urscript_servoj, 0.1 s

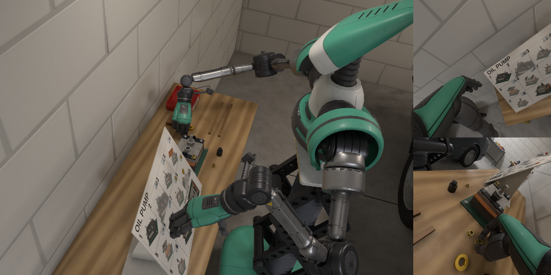R joints 46 44 -57 68 100 -72 -87, 477 -228 15, 0 0 -100, -7 100 0, 2, tips 15 35 124, 16 59 125, 6 44 74, -10 40 65, -21 39 59. L joints 2 57 41 118 66 -101 4, 373 465 342, 0 0 -100, -100 0 0, 96, tips 15 12 123, 21 -106 124, 4 -106 125, -13 -107 122, -28 -104 102. Torso joints 369. Base. Camera 390 1023 1132, 0 -74 -67, -99 -9 11
servoj([0.8091, 0.7625, -0.9928, 1.1853, 1.7409, -1.2521, -1.5101]) # right
rq_move(251) # right
set_thumb([0.015, 0.035, 0.124]) # right
set_index([0.016, 0.059, 0.125]) # right
set_middle([0.006, 0.044, 0.074]) # right
set_ring([-0.010, 0.040, 0.065]) # right
set_little([-0.021, 0.039, 0.059]) # right
servoj([0.0307, 0.9890, 0.7168, 2.0534, 1.1560, -1.7675, 0.0685]) # left
rq_move(0) # left
set_thumb([0.015, 0.012, 0.123]) # left
set_index([0.021, -0.106, 0.124]) # left
set_middle([0.004, -0.106, 0.125]) # left
set_ring([-0.013, -0.107, 0.122]) # left
set_little([-0.028, -0.104, 0.102]) # left
set_torso([0.369])
set_base([0.000, 0.000, 0.0000])

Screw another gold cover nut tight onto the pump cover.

servoj([0.8086, 0.7614, -0.9918, 1.1825, 1.7432, -1.2528, -1.5128]) # right
rq_move(255) # right
set_thumb([0.017, 0.053, 0.118]) # right
set_index([0.019, 0.043, 0.119]) # right
set_middle([0.006, 0.044, 0.071]) # right
set_ring([-0.010, 0.040, 0.063]) # right
set_little([-0.020, 0.039, 0.056]) # right
